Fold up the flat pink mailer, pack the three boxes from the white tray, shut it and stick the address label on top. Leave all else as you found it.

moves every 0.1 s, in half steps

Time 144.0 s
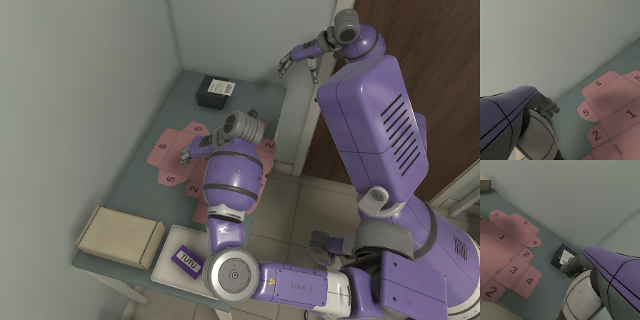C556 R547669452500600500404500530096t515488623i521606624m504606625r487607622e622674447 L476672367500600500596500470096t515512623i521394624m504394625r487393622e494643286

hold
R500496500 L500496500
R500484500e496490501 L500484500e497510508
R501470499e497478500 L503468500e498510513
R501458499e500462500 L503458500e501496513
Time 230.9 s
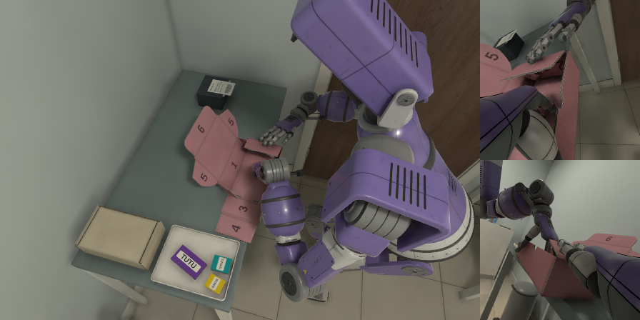C556 R536731422469575442434439456028t556604574i526643597m510650605r482645598e626693436 L521728381504599484525484405096t515513623i521394624m503377621r487393622e539702297

R445520534506476521500m494497503 Lm501512505
R460518522511488524500m493497503 Lm501515505
R472516512514498529500m493497503 Lm501518506
R477516508516502533500m492497503 Lt499498501m501520506
R485516504512508520500 Lm501523506
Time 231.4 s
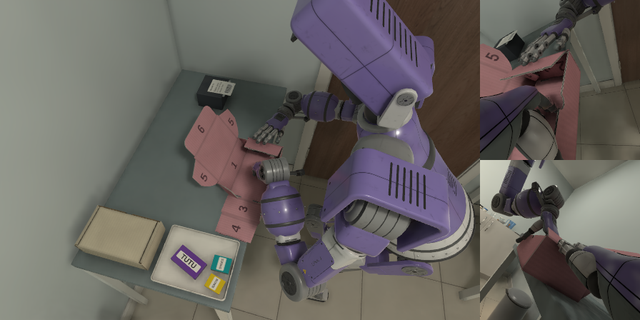C556 R525734428458570443459429443029t556604574i527644596m504652603r482645598e612697437 L521728381503599484525484405096t516513623i521394624m503379622r487393622e538702297

R499518496503514497500 Lm501526506
R511522489494518479500i500498503 Lm501528505
R514524484489520470500i500497503m499496505 Lm501528504
R513524486494518471500i500496505 Lm501527503
R504520493498510480500t499501500i498496506m499493509
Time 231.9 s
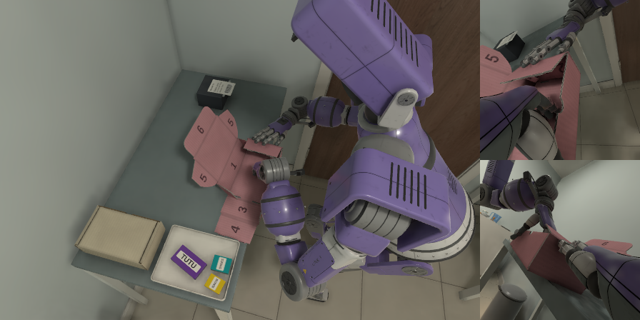C556 R527737426456571445446430453035t555604574i530649589m503658596r482649593e618698433 L521728381503599484525484405096t515512623i521394624m504399625r487393622e538702298

Ri496492511m499492510
Rt500501500m498491512 Lt500501500m500510502
Ri495492511m498490513r499495506 Lm500507502
Rt501499500i494491511m498489513r499494507 Lm500504502
Rt499500500i494490512m498489513r499494507 L503510489m500502502
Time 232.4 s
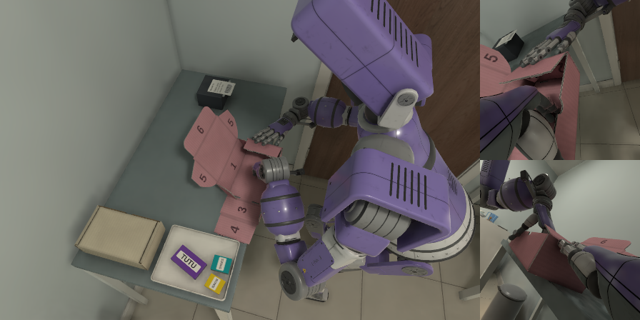C556 R527737425456570444445430454034t555604574i530648591m504658597r483648593e618698432 L521728381504599484525483405096t515512623i521394624m504405626r487393622e538702298

R498522501t500499500i494490512m498489513r499494507 L504496486m500500502
Ri493490512m498487513r499494507 L501478483495504497500m500498502
R500526500t501500500i493489512m498487514r499494507 L494456479504510501500m500496500
Ri492489512m498486514r499493508 L487448477513514503500m500491498
R500528500i492488512m499486513 L484454480521516502500m500492498
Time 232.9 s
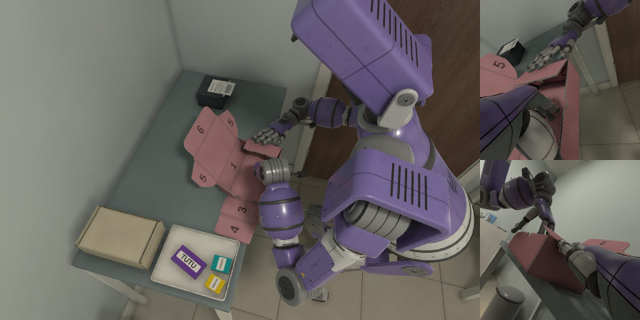C556 R527737425455570444446429455032t556604574i529646593m504656599r482646596e618698432 L521720376502599487519487403096t515512623i521394624m504400627r487393622e536700294

Ri492487513r499493508 L480462487525518501500t500499500m500495498r500501500
Ri492486514m499488511r500493508 L474470491527520501500
Rm499487512 L469478492524520497500t500498501i500503501m500502500r500503500
Rm500489511r500493508 L462486492517522493500m500502500
Ri492485515m500486513r500491509 L457492494511524489500t500496501i500504501m500505500r500504499
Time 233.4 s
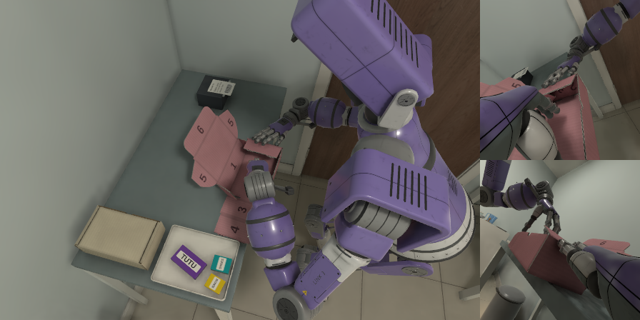C556 R527737425455570444446429455032t556604574i528647593m503656598r482647596e618698432 L514712374503600508500508400096t515511623i521396625m504396625r487396622e532694282

Ri492484515m500485514 L457494494509526487500t500494502m499500500r500503499
Ri492484516m500484515 L454494492507528488500t500486502i500505501m500502500r500505500
Ri492484516m500483516r500491509 L455494494507526488500t500496500i500504500m500504500r500503500
Ri492484516 L455496494506526486500t500495501i500503501m500503500r500505500
Rt499500500i492483516m501483516 L457496494506528486500t500504499i500499499m500501500r500501500
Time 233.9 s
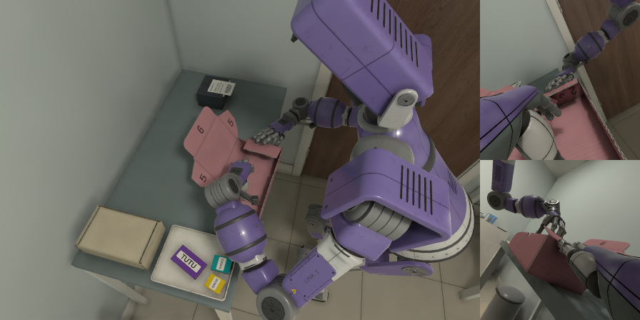C556 R526736425455569444446429455031t556604574i528646594m503655599r482645596e618698432 L503710372517598513477517404084t515501625i521403626m504401625r488402621e522689283

Ri492481517m501483516r500491509 L457496494507528488500t500499499i500503499m500505500r500505500
Ri491481518m501483517 L457496494507526488500t500500499i500502499m500505500
Rt501500500i491481517 L455496494507526488500t500498499i500504500m500505500r500505500
Ri491480518m501485515r501492509 L455496494507526488500t500496500i500506500m500505500r500505500
L455496494507526488500t500495500m500505500r500505500
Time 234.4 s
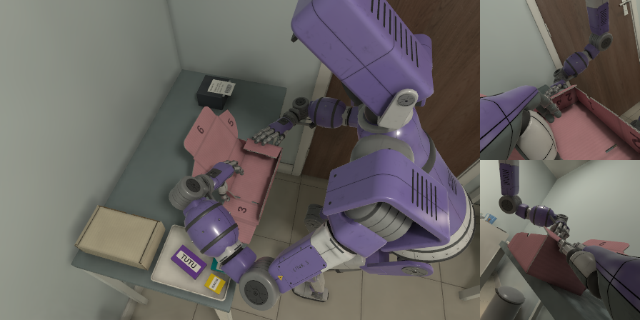C556 R526736425455569444447428455031t556604574i527645595m504654601r482645597e618698432 L492709370532594514456528414078t515499624i521407625m504406625r488408621e511685293

Ri491479518 L455496494507528488500t500495500i500505500m500505500r500505500
L463496496506522490500t500495500i500504500m500505500
Rm502484515r500493508 L479498500t500493500i500505500m500502500
Ri491478518r500493507 L494502502499502498500t500499500i500502500m500501500
Lt499500500m500501500
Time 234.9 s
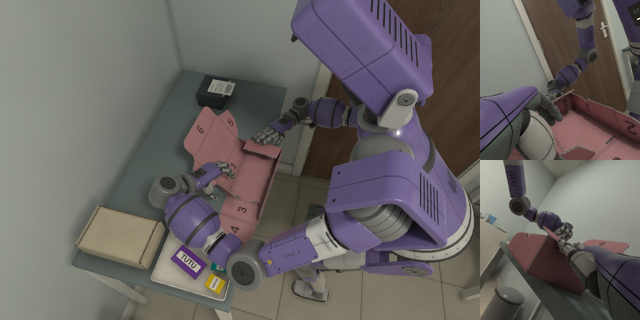C556 R526736425455569444447428455031t556604574i527645595m504654601r482645598e618698432 L485708369541590512446535423064t515492624i521414625m504412625r488413621e505680301

Ri490478519m502484516r501493507 Lt500501500
Ri490478518
Rr500494506
Rm501486513r500494505 L496502501
Ri491478518r500494505
Rr500495504
Rr500496503 L497502503
Rr500497502
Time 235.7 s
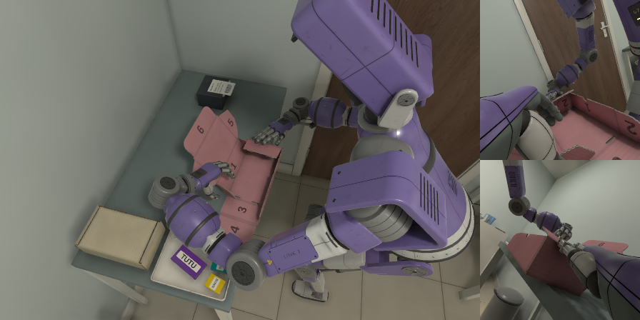C556 R526736425454569443447428456030t556604574i527644596m504653602r483643599e618698432 L485708369541590512446535423064t515493624i521414625m504413625r488413621e505680301

Rr500498501 Lt500498500i500502500m500502500r500502500
R500532500r500499499 L501508502t500497500m500501500r500503500
R500528500r500500498 L504516501498500501500t500491500i500505500m500503500r500505500
R500526500i491477518m501486513r499500498 L504522501t500497500m500504500
R500524500r499499498 L504522501498498501500t500496500m500502500r500505500
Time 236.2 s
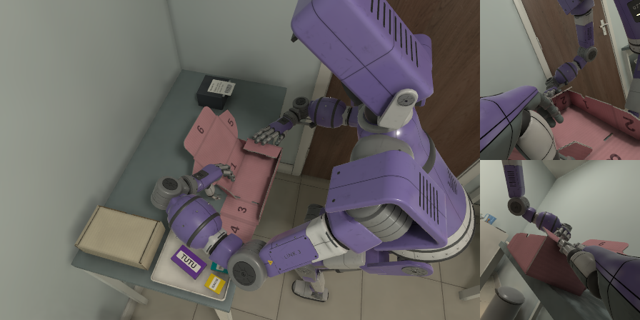C556 R527736425455569443446428455030t556604574i527644596m504653602r482644597e618698432 L486711369541591511446534423054t515487624i521418625m504417625r488418621e506681301

Rr500500499 L506522500t499500500m500501500r500501500
Ri491477518m501486512r500501500 L506520500t500496500i500505500m500505500r500505500
R500526500r500502500 L504520501500498500500
Rr500500501 L505522503498498501500t500496500i500505500m500505500r500505500
Rm502486512 L504522501498498501500t500496500i500505500m500505500r500505500
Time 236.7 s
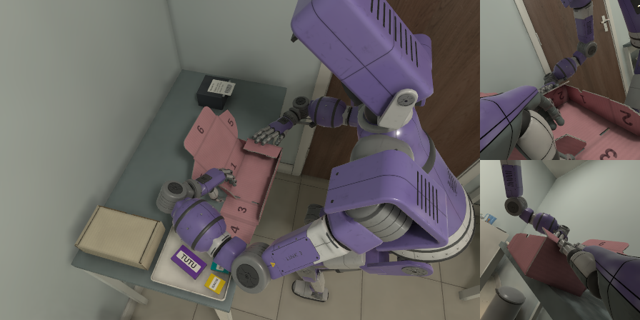C556 R527736425455569443446429455029t556604574i526643597m504653602r482645597e618698432 L488716369540591511448533421045t515483624i521424625m504422625r488423622e508684300

Ri492478518m502485513 L504520501t500499500i500501500m500502500
Rm502487512r500500501 L502514501t500494499i500503499m500502499
R500526500509502487500 L501506502t500499500i500501500m500502500
Rm502487513 Lt500496500i500503500m500502500
Lt501490498i500506499m500504499r500505500
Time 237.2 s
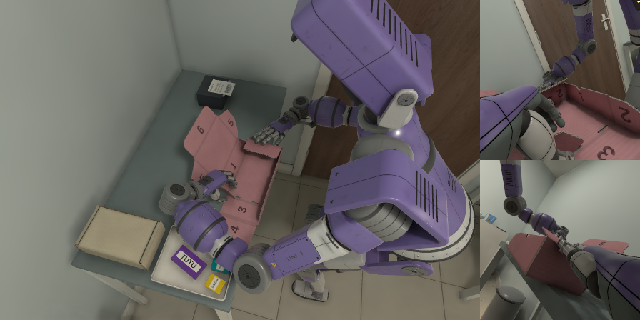C556 R527736425455570444446429455029t556604574i526644597m504653602r482645597e618698432 L489719369540591511448533421037t515478624i521428625m504426625r488427622e509684300

Rm502486513 Lt500497500i500503500m500503500r500504500
Rm502486513 Lt500497500i500504500m500505500r500505500
Lt499500501i500502501r500505500
Lt499498500i500503500m500504500r500505500
Rm502487512 Lt500497500i500504500m500505500r500505500
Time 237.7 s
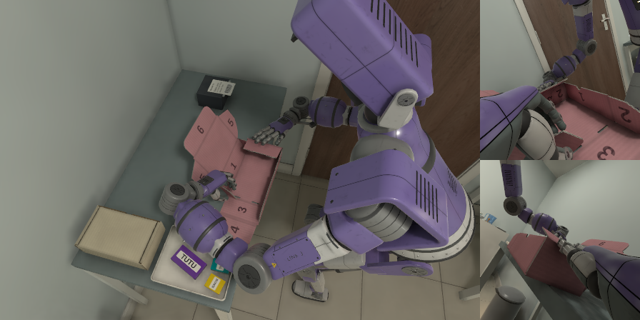C556 R527736425455569444446429455029t556604574i526643597m504653602r482645598e618698432 L489719369540591511448533421025t515473624i521433625m504432625r488435622e509684300

Lt500496500i500505500r500505500
Lm500504500r500505500
Lt500497500i500504500m500505500r500505500
Ri492478517 Lt500497500i500505500r500505500
Lt500497500m500505500r500505500
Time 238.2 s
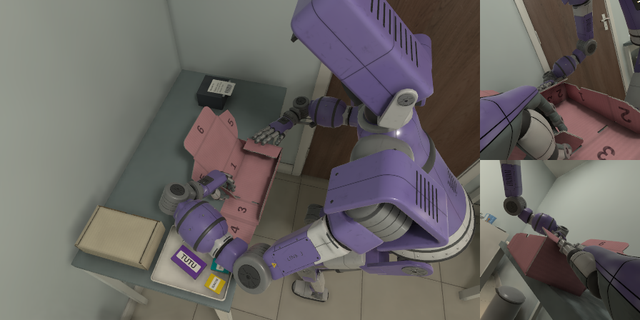C556 R527736425455569444446429455029t556604574i526643597m504653602r482645598e618698432 L489719369540591511448533421014t515468624i521440625m504439625r488442622e509684300

Lt500496500i500505500m500505500r500505500
Rm502488512 Lt500496500i500505500m500505500r500505500
Lt500496500i500505500m500505500r500505500
Lt500496500i500505500m500505500r500501500
Ri492479517m502488511 Lt500501500i500505500m500505500
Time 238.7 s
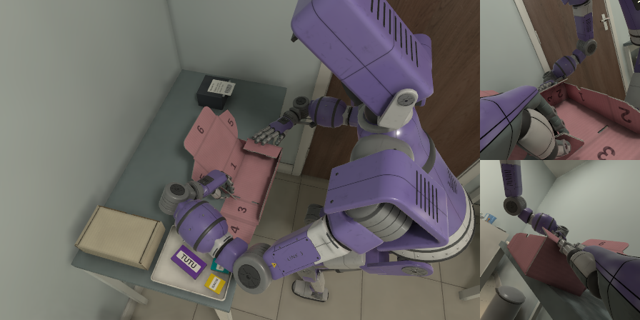C556 R527736425455569444446429455029t556604574i526643597m504653602r482645598e618698432 L489718369540591511448533421002t515464624i521447626m504446625r487446622e509684300

Lt500496499i500502499m500500499r500502499
Lt501488496i500505497m500501498
Lt502480492i499508495m500503497r500504498
Ri493479518 Lt502480492i499510495m500505498
Lr501505498
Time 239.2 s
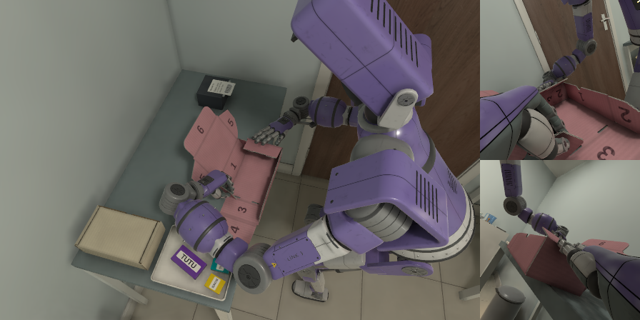C556 R527736425455570444446429455029t556604574i527644597m504653602r482645598e618698432 L489719369540591511448533421000t515461623i521448625m504447624r487446622e509685300

L500502500501498504500i499511496
L502502499502498508500t502483493i499511495
Ri493479517 L508504498502496514500m501505497
L514506498502492522500
L518508497503490526500
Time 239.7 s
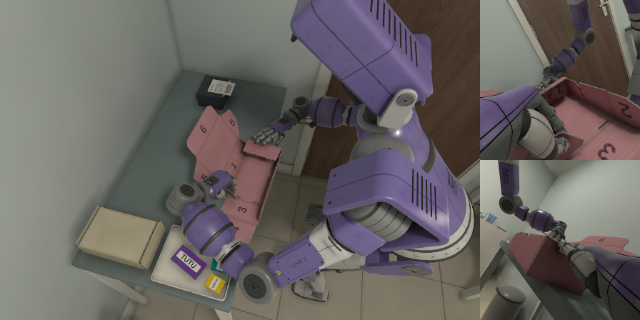C556 R527736425456570444445429455028t556604574i527642598m505652603r482645597e618698432 L491719369526595515447527420000t515461623i520449624m505447624r487447622e512686295

Rm502489510 L520510497503490526500
Rm502490509r501499501 L520510497505490526500
L520512497505488526500
Ri492483514m501491508 L520512497505488526500
Rt499499502m501493507r500498502 L518512497507490525500
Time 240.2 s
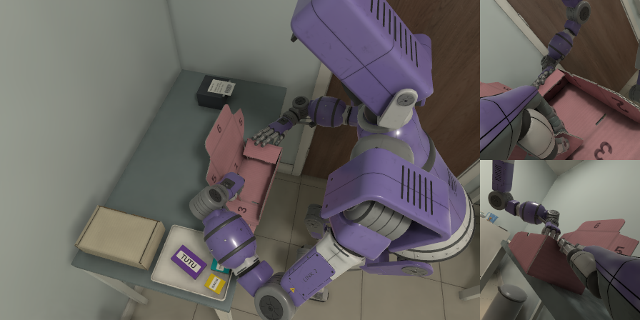C556 R527736425457571444445430454026t556604573i527640600m505650605r483646596e618697432 L494721368503598520449519416000t515461623i520449624m505447624r487446622e521689284

Ri492484513m501494506r500497503 L518514497507490525500
Ri492485512 L516514498507490525500
Ri493486511 L516514498507490525500
Ri493487511m500495505r500497503 L514514498509490524500t502486495i500508497m500504498
Rm500496504r500497504 L510510499506492515500t501495498i500503499m500502499r500502499
